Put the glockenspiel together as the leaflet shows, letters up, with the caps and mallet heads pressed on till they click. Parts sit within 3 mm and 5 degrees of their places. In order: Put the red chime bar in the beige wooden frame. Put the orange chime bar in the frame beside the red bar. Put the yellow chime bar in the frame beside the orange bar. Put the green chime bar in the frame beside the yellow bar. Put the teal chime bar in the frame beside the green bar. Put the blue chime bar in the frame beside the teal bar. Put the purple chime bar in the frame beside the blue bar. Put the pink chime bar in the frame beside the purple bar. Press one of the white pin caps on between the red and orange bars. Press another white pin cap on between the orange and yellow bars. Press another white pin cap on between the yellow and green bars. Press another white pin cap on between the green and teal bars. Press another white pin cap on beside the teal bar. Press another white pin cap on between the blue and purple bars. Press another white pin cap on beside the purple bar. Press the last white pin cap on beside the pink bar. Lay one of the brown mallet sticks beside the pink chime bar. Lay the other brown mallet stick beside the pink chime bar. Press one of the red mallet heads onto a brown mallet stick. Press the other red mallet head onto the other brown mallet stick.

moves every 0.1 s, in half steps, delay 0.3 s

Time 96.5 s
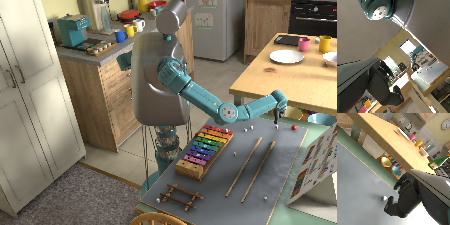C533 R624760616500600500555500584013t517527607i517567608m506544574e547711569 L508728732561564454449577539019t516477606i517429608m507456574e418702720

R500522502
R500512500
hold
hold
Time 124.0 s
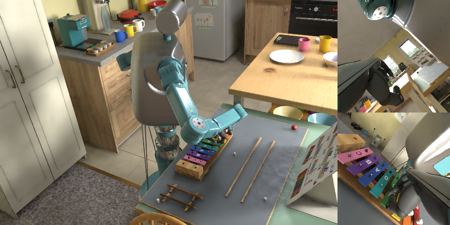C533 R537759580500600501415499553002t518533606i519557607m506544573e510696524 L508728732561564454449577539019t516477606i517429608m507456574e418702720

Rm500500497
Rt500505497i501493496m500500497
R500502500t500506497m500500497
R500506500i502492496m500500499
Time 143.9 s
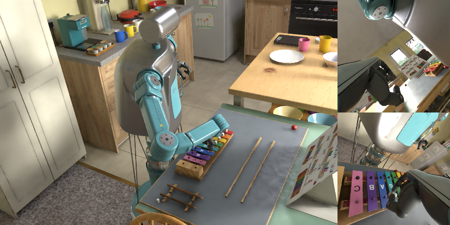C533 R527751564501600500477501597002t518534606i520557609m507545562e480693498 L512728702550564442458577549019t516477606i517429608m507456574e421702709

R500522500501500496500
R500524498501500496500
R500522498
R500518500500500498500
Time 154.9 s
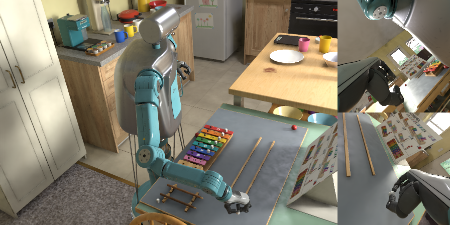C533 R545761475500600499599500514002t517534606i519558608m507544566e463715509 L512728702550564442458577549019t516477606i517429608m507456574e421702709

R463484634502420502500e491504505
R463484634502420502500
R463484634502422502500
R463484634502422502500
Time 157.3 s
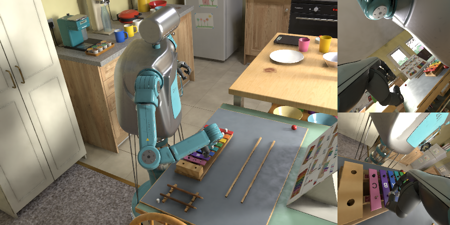C533 R521756556504600502477499597002t518534606i519558608m507545563e462718512 L512728702550564442458577549019t516477606i517429608m507456574e421702709

hold
hold
hold
R500504500t501511494i502488492
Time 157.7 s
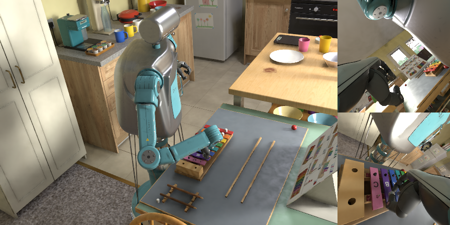C533 R521758556505600502477499597002t518534606i519558608m507545563e462719513 L512728702550564442458577549019t516477606i517429608m507456574e421702709

R500508500t502514493i503485490
R500510500t502515492
R500512498i503484489
R500512498
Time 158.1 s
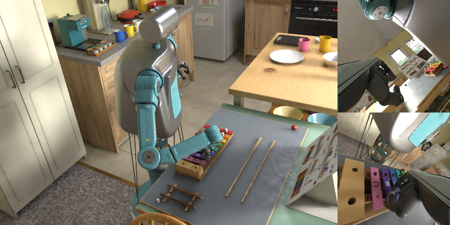C533 R521759556505600502477499597002t518534606i520558608m507545563e462719513 L512728702550564442458577549019t516477606i517429608m507456574e421702709

Rt501515493
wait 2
R500504498
R500498498
R500496500
hold
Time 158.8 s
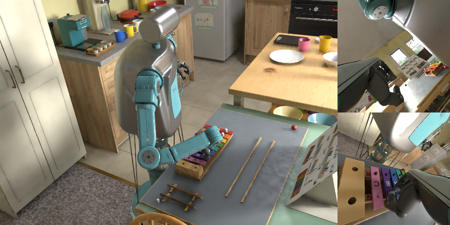C533 R521759556505600502477499597002t519534606i518558608m507545563e462719513 L512728702550564442458577549019t516477606i517429608m507456574e421702709

hold
R500498500t501508497i502491495
R500500500t500500499i500499500
Rt500499500i500501500
R500498500t500498500i500502500
R500490498t500497500i500503499
R500480500t500497500i500503500
R500466500t499494500i499507499m500499504
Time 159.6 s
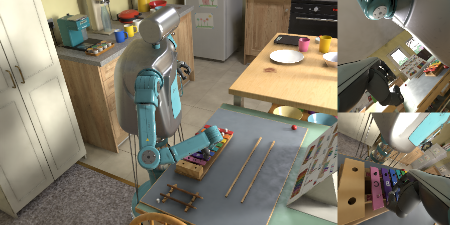C533 R521759556505600502477499597003t519533606i518558609m507545563e462719513 L512728702550564442458577549019t516477606i517429608m507456574e421702709

R500456500t499496500m500500506
R500462500t499498500m500500506
R500476500m499500506
R500488500m499499505
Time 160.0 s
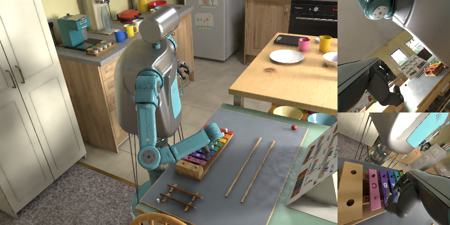C533 R521755556505600502477499597009t519529606i518563608m507544564e462718512 L512728702550564442458577549019t516477606i517429608m507456574e421702709

hold
Rm500500502
hold
hold
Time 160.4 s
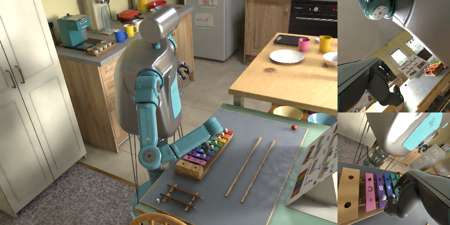C533 R521749556505600502477499597013t518527606i517567608m506544572e464716510 L512728702550564442458577549019t516477606i517429608m507456574e421702709

B500501495
B500503487
B500504477
B499506468
B499507460
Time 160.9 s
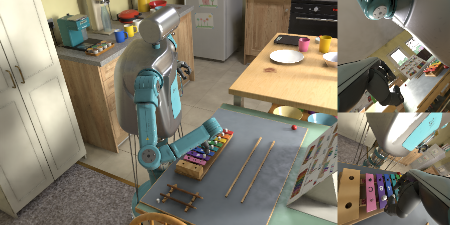C533 R521749556505600502478499598013t518527606i517567608m506543574e463716510 L512728701549564442459576549019t516477606i517429608m507456574e422702709

B499508452
B499509445
B499511438
B499512433
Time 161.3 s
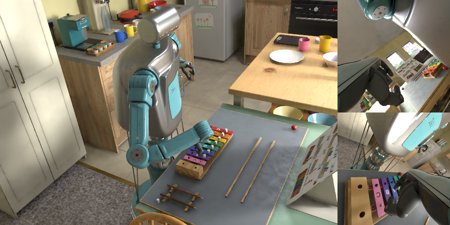C533 R512749552505600502489499599013t518527606i517567608m506543574e452716513 L520728698543564437464577554019t516477606i517429608m507456574e429702715

B499513429
B499513425
B499513422
B499514421
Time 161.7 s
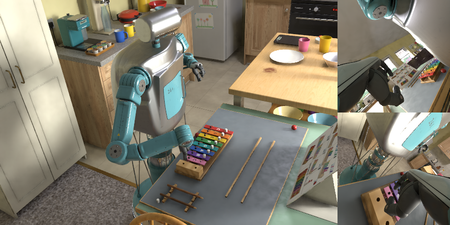C533 R497749548505600501508499600013t518527606i517567608m506543574e431716521 L533728690529564429476577560019t516477606i517429608m507456574e447702724

B499514421
B499513422
B499513425
B499513428
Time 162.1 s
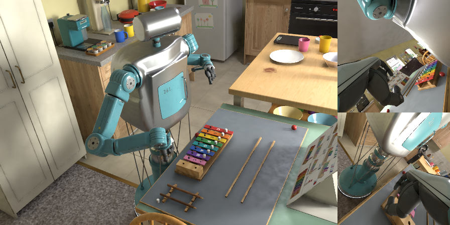C533 R477749548505600499532499595013t518527606i517567608m506543574e407716537 L546728676511564424491576564019t516477606i517429608m507456574e470702730

B499512432
B499511437
B499510443
B499509450
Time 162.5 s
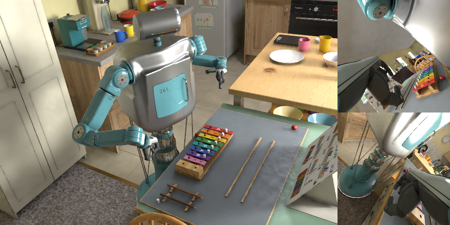C533 R458749551505600498553499585013t518527606i517567608m506543574e387716558 L556728660494564424506577564019t516477606i517429608m507456574e495702731

B500507458
B500505467
B499504475
B499503484
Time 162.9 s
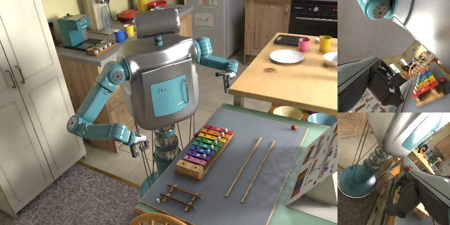C533 R446749557504600497567499574013t518527606i517567608m506543574e376716576 L560728648481564426516577562019t516477606i517429608m507456574e513702727

hold
hold
hold
hold
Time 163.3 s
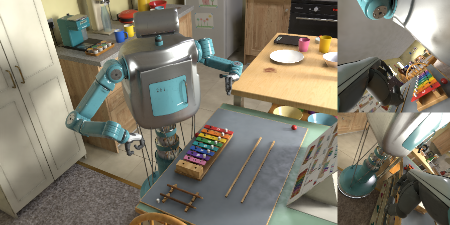C533 R441749560504600497572499570013t518527606i517567608m506543574e372716585 L561728643476564427521577561019t516477606i517429608m507456574e521702724

hold
hold
hold
R503502492500508500500
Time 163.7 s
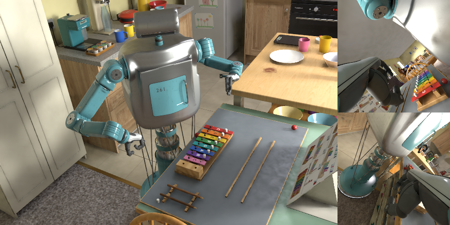C533 R441749560504600497572499570013t518527606i517567608m506543574e372716585 L561728643476564427521577561019t516477606i517429608m507456574e521702724

R508502483500516500500
R514504466500530500500
R520508451500546502500
R526512434502560502500
R531512424502568500500
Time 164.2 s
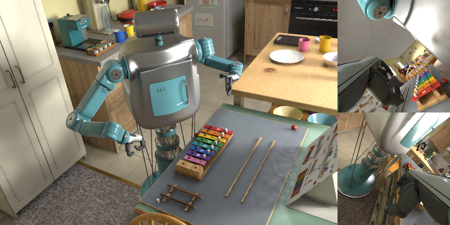C533 R442749558504600497575499566013t518527606i517567608m506543574e373716585 L561728643476564427521577561019t516477606i517429608m507456574e521702724

R534512421500572500500
R534512421500574500500e538528497
R532512419500574500500e546530496
R532512417500574500500e552530493
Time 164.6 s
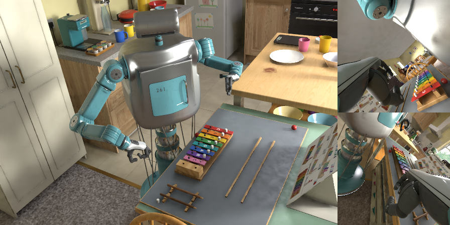C533 R447751545502600498595499530013t518527606i517567608m506543574e377720584 L561728643476564427521577561019t516477606i517429608m507456574e521702724

R534512419500574500500
R534512419500574500500
R532512419500574500500
R532510421498572500500
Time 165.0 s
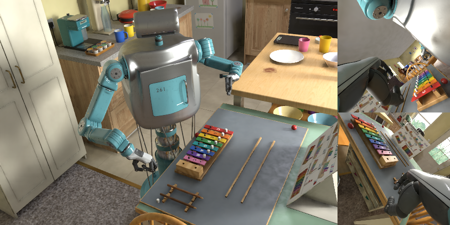C533 R454754527500600499597500476013t518527606i517567608m506543574e386726583 L561728643476564427521576561019t516477606i517429608m507456574e521702724

R529510430498566500500
R525508442498554500500
R515506460498538500500
R509504477498524500500
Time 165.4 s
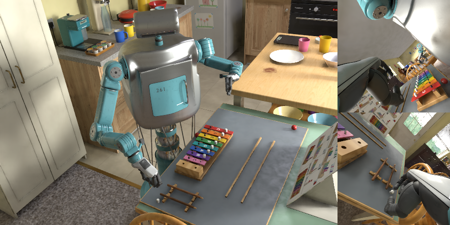C533 R461757510500600500571500429013t518527606i517567608m506543574e401730579 L561728643476564427521576561019t516477606i517429608m507456574e521702724

R505502489
hold
R500500500500500500500
hold
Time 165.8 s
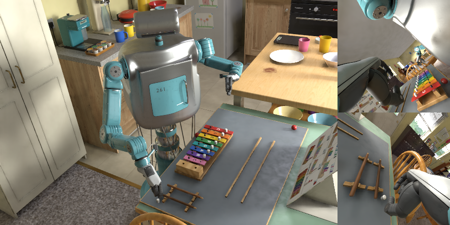C533 R465758501500600500546500411013t518527606i517567608m506543574e411731577 L561728643476564427521576561019t516477606i517429608m507456574e521702724

R500502500
R500512500
R498524500
R498536500
R500544498500502500500
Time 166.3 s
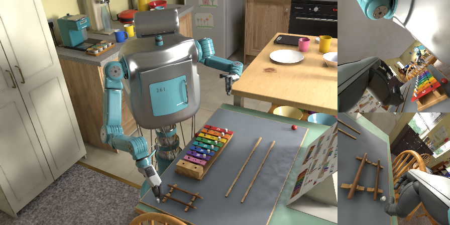C533 R465758501500600500545500411013t518527606i517567608m506543574e412731577 L561728643476564427521577561019t516477606i517429608m507456574e521702724

R500542498
R500534500500500500500
R500522502
R500512500
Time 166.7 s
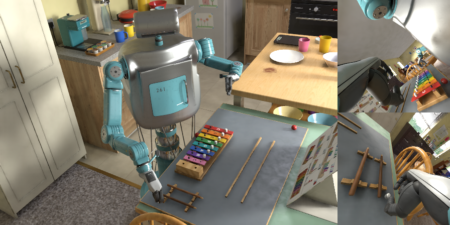C533 R465766500500600500544500410013t518527606i517567608m506543574e412732578 L561728643476564427521577561019t516477606i517429608m507456574e521702724

hold
hold
hold
hold
